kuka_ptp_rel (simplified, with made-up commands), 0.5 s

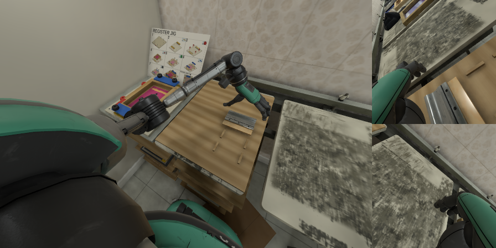R joints 6 40 21 130 42 -92 13, 427 -346 951, 5 -3 -100, 100 -3 5, 96, tips 15 -12 123, 21 106 124, 4 106 125, -13 107 122, -28 104 102. L joints 62 21 -41 71 77 -87 -56, 550 80 879, -1 0 -100, -1 100 0, 96, tips 15 36 106, 21 -129 107, 4 -130 108, -12 -131 104, -31 -125 83. Torso joints 229. Base. Head 33 44. Camera 109 65 1278, 51 38 -77, 54 -84 -6

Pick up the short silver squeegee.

L: PTP_REL {A1 -1.11, A2 -0.23, A3 -0.26, A4 -1.03, A5 -0.48, A6 1.26, A7 -1.40}
